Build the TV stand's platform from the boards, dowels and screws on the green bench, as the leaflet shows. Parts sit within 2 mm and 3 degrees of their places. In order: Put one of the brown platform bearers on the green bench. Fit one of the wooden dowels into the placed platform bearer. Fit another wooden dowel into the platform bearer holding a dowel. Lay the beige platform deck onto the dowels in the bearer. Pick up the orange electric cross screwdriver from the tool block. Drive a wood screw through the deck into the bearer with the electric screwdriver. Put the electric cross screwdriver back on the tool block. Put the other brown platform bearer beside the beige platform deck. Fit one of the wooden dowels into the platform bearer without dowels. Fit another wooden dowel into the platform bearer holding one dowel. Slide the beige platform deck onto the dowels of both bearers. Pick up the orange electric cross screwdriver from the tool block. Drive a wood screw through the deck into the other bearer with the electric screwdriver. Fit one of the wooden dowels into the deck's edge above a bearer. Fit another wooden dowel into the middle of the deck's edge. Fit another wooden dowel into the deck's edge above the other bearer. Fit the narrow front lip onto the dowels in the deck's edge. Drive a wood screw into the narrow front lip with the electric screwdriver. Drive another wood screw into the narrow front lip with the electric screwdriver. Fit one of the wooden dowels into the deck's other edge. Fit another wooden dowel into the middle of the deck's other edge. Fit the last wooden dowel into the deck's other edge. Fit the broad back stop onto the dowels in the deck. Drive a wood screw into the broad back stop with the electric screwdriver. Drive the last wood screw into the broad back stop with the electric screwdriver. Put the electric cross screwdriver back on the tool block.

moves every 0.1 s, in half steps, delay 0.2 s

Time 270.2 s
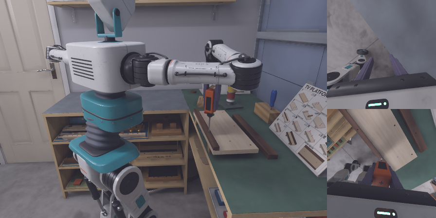C521 R554585471499600498572499431042e560531398 L409613582500600500547500588060e340529558

R500522500
hold
hold
R503522500
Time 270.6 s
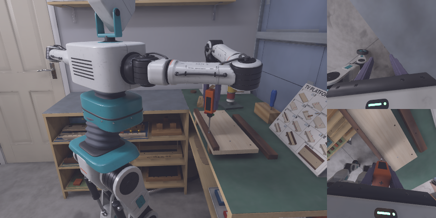C521 R553585471499600498572499431042e560531398 L409613582500600500547500588060e340529558

hold
hold
hold
hold
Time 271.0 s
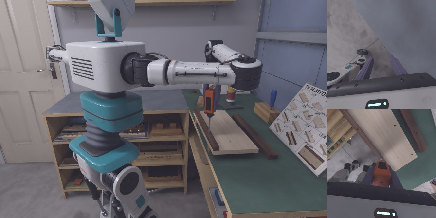C521 R554585471499600498573499431042e560531398 L409613582500600500547500588060e340529558

hold
hold
hold
hold
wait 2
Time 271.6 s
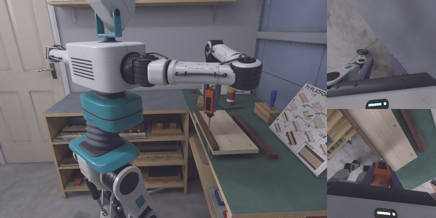C521 R554585471499600498573499431042e560531398 L409613582500600500547500588060e340529558

hold
hold
hold
hold
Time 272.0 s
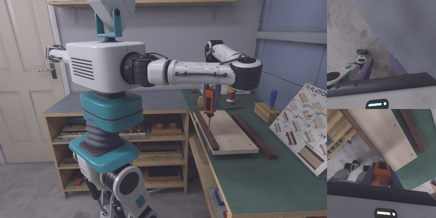C521 R554585471499600498573499431042e560531398 L409613582500600500547500588060e340529558

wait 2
R501510502
R501496502
R500478503
R499460511
R498456541502500499500
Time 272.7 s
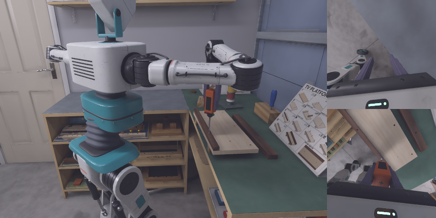C521 R554584471498600498571500430042e560531398 L410613583500600500547500588060e340529558

R500460574e520478578
R500466592
R498470599
R498478602e504476597
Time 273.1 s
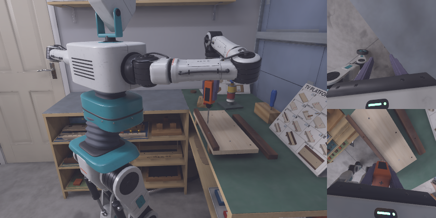C521 R554575482499600499571500430042e562528408 L410613583500600500547500588060e340529558

R498486602e494464595
R498492605
R498498605
R501504605
